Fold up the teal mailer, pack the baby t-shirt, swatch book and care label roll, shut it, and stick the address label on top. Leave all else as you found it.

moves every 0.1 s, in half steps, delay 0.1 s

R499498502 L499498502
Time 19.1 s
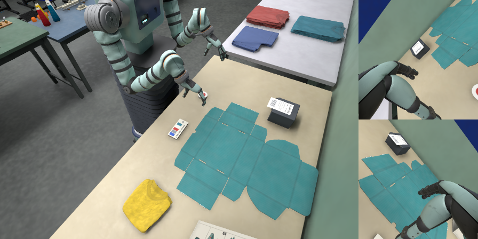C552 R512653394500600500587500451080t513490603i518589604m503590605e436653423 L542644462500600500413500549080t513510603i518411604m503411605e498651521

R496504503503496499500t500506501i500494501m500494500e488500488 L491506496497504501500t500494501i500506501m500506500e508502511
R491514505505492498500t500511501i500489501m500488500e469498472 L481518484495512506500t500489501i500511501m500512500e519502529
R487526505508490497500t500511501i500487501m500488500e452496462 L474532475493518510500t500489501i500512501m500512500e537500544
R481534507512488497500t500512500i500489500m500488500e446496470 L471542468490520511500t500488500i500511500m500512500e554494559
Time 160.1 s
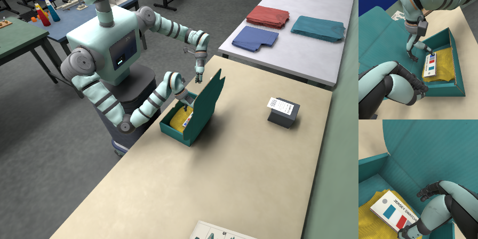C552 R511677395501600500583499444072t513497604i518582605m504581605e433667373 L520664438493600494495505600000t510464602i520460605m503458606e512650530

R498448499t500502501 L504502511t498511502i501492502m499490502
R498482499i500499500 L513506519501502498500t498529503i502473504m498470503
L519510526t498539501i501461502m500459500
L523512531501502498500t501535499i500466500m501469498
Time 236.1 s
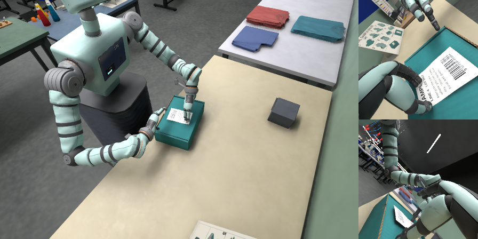C552 R473667378536570562534428561080t512490603i518585605m503589605e383673338 L504678392500600499515501599040t510487604i517434605m504435605e490662478

Lt503500500
Lm499494502
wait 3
Lt501500501i500500501
Li500501501m499494503
hold
Lm499494502
Ri500503499 Lm499493502
hold
Li500501499
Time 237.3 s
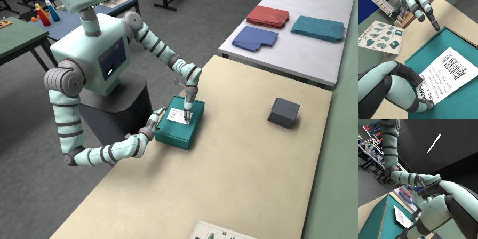C552 R473667378536570562534428561080t512490603i518587605m503589605e383673338 L504678392500600498515502599039t513487605i518434606m503435605e490662478

hold
Lt500501499
hold
hold
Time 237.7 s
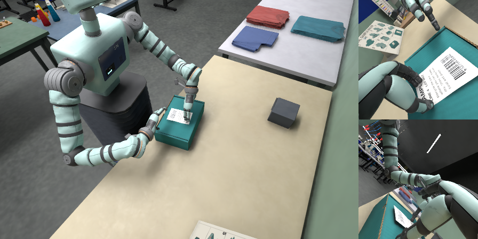C552 R473667378536570562534428561080t512490603i518588605m503589605e383673338 L504678392500600499515501599039t513487605i518435605m503435605e490662478

hold
Li500499500
Lm499492503
hold
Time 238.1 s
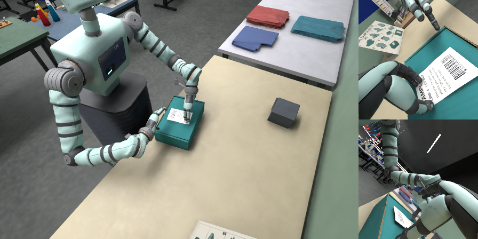C552 R473667378536570562534428561080t513490603i518588605m503589605e383673338 L504678392500600498515502599040t513487604i518435605m503435605e489662478

hold
hold
hold
hold
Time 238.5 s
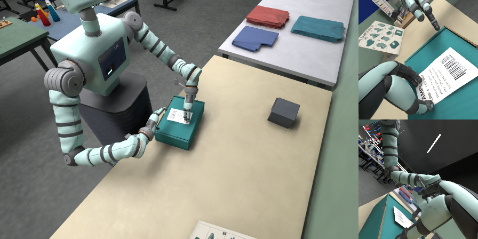C552 R473667378536570562534428561080t512490603i518588605m503589605e383673338 L504678392500600498515502599040t513488604i518434605m503435605e489662478

hold
hold
hold
hold
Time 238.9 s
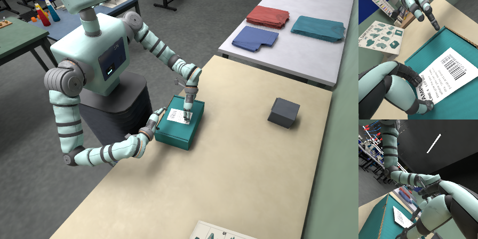C552 R473667378536570562534428561080t513490603i518588605m503589605e383673338 L504678392500600498515502599040t513488604i518434605m503435605e489662478

hold
Lm499491503
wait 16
Lm499490504
hold
hold
R500498500
hold
hold
hold
Lm499490502
hold
hold
hold
hold
hold
hold
R498474477489500504500 L498494504
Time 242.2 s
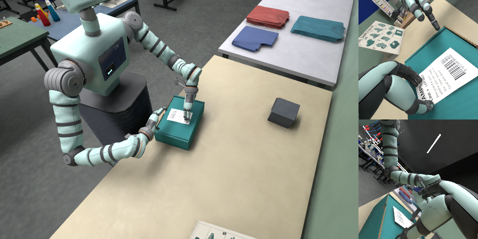C552 R473667378536570562534428561080t513490603i518588605m503589605e383673338 L504678392500600498515502599040t513487604i518434605m503434605e489662478

R494450455479500508500 L488480503
R492450452479500508500e509446444 L458484500m500496500
R490458460483500508500e506454459 L432496503m501506498
R491474481491500505500 L448512507m501508498
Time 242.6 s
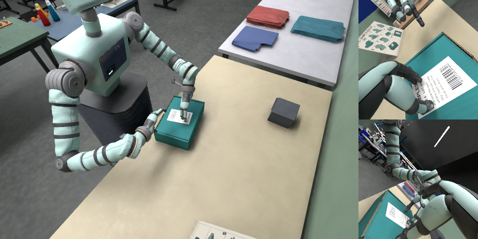C552 R472659369532579552538439569080t513490603i518588605m503589605e384664329 L499676392500600500515500599045t513487604i518434605m503426607e490662479

R495490496 L480522506m501507498
L496518503
L501508503
L497492505t500499501i500501501m500500501e500500496
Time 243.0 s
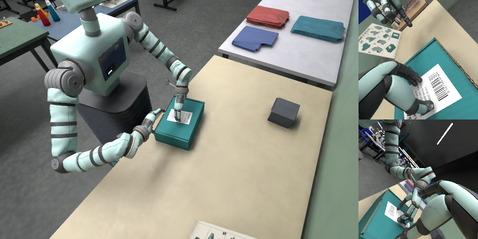C552 R471657367531581551539441571080t513490603i518588605m503589605e384661326 L494678392500600499515501599042t513488604i518434605m503433604e487665480

L488476507t500493500i500505500m500502501
R498496504 L465478512t500486499i500509499m500504500
R498496504498500499500 L449494518t500501500i500499500m500501500
L462516515
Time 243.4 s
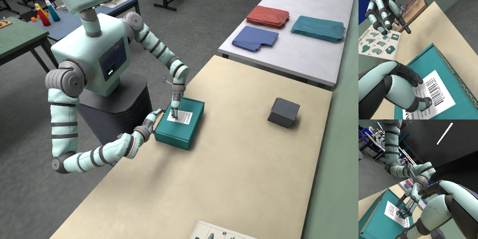C552 R472657367531581551539441571080t513490603i518588605m503589605e384661326 L489675394500600500515500599029t513479604i518440605m503435605e487665480

L483528508
R499498502 L496518503
Li500498500
L501510503t500502500
hold
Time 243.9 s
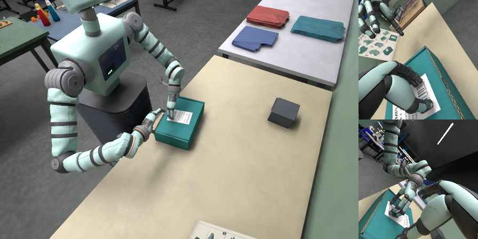C552 R471657367531581550538441571080t513490603i518588605m503589605e384661326 L485678395500600499515501599037t513486604i517436605m503435605e485668482

Li500497500
Lt500502500
hold
Lt500503501i501497501m501498502
Li501496501
Lt499503501
hold
Lt499504500i500497500
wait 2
Lt499504500m500497501
Lt499504500i499499500
Lm500496502
Li499500500
hold
Li500501500
Li500501500
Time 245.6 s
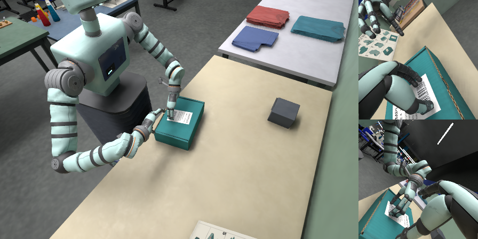C552 R471657367531581550539441571080t513490603i518588605m503589605e384661326 L485678395500600499515501599041t513488604i518433605m503435605e485668482

Lm501495502
hold
R498490499 L501504507t499508500i500497500m501490502
R494468489 L506482516t499515500i500490500m501482501e506494505
R493458481 L511462527500498500500t500517500i500485500m501476500e516488514
R495476478496506503500 L518458542493492497500t501515499i500483499m500481498e510494536
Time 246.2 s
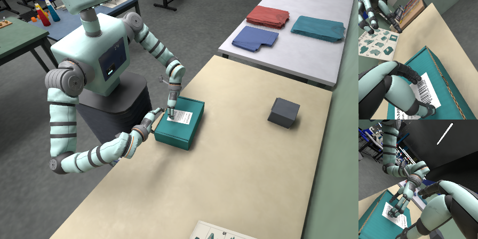C552 R471653365531581550539441571080t513490603i518588605m503589605e384659325 L486676397500600499514501599060t512498605i518427606m504423607e485668483

R498500472492512507500 L528466557486484493500t501510498i500489499m499490498e495510557
R501510465489518508500 L537470572479476492500i500493499m499498500e480522575
R502514459487520509500 L543472582476472491500e469526585
R503516457486520511500 L548474587475472488500t500501500e456528585
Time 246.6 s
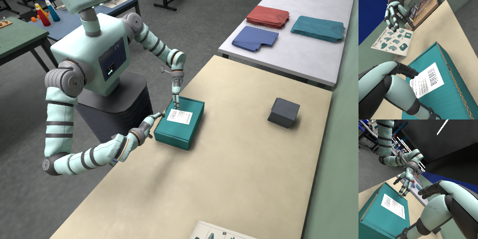C552 R471653357531585542549448570080t513490603i518588605m503589605e381655322 L493668410506599487500513599080t513510603i518411604m504409605e485669495

R503516457486522511500 L548480587475472488500e442528581
R503514457487522509500 L547486588475470488500e430530578
R503514457487520509500 L549490589473470487500e419530568
R503516457487520509500 L549496589472470489500e410528555
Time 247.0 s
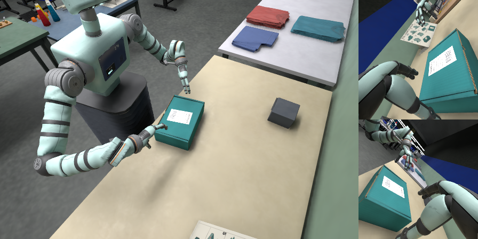C552 R472657346530591528564459565080t513490603i518588605m503589605e377651320 L504664429519593470481534592080t513511603i518411604m503410606e472675514

R503514457487520509500 L548502587474470490500e405524542
R502512463487520509500 L541506577476472489500e413520525
R500510471489516508500 L534508560482478491500e431516514
R501504485 L520504534491488496500
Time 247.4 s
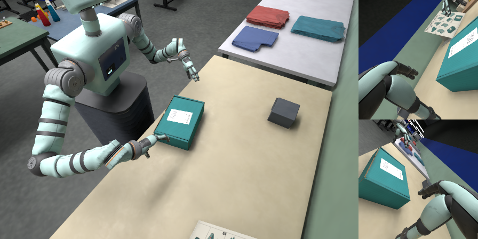C552 R472661337526595515575470558080t513490603i518588605m503589605e375647318 L514665446533584458467552578080t513511603i518411604m503410606e453681524

hold
hold
hold
hold
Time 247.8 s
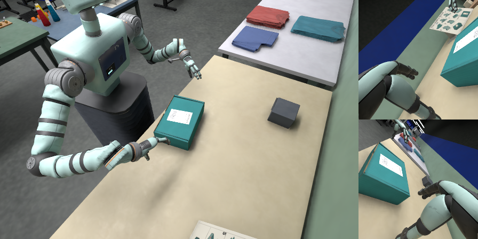C552 R472662335525596514577471557080t513490603i518588605m503589605e375646318 L516665448536583457465554576080t513511603i518411604m503410606e449681525

hold
R496496503
R496496503
R496496503
hold
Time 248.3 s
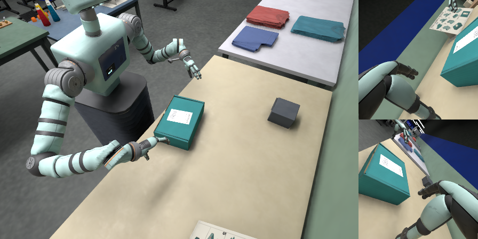C552 R472662335525596514577471557080t513490603i518588605m503589605e375646318 L516665448536583457465554576080t513511603i518411604m503410606e449681525

hold
hold
hold
hold
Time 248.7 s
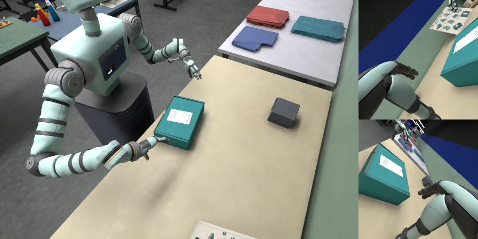C552 R472661336525596514577471557080t513490603i518588605m503589605e375646318 L516665448536583457465554576080t513511603i518411604m503410606e449681525

hold
hold
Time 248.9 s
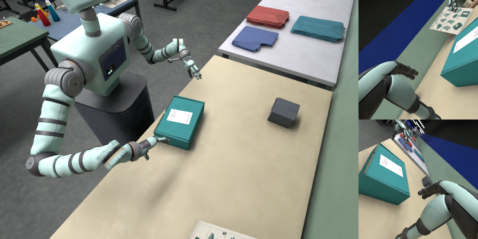C552 R472661336525596514577471557080t513490603i518588605m503589605e375646318 L516665448536583457465554576080t513511603i518411604m503410606e449681525

hold
hold
hold
hold
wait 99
done
